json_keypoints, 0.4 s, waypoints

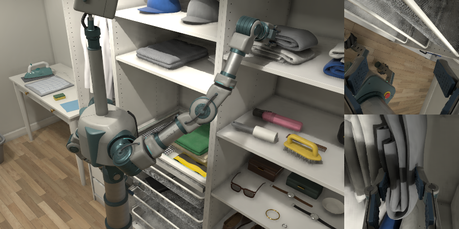R 637 -230 1781, 87 35 -34, 32 13 94, 40. L 211 298 680, 63 -27 -73, 56 -50 66, 96. Base. Camera -233 -1177 2133, 36 79 -50, 91 -41 0
{"right": {"points": [532.2, -271.5, 1822.8, 627.3, -233.7, 1753.5, 646.4, -226.0, 1809.4]}, "left": {"points": [135.4, 330.3, 767.7, 242.9, 269.1, 718.2, 178.2, 327.2, 641.5]}, "base": [0.0, 0.0, 0.000]}

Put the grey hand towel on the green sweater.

{"right": {"points": [511.5, -281.0, 1843.5, 612.2, -239.4, 1787.2, 624.6, -234.3, 1835.9]}, "left": {"points": [135.3, 330.3, 767.6, 242.9, 269.1, 718.2, 178.1, 327.2, 641.5]}, "base": [0.0, -0.1, 0.000]}
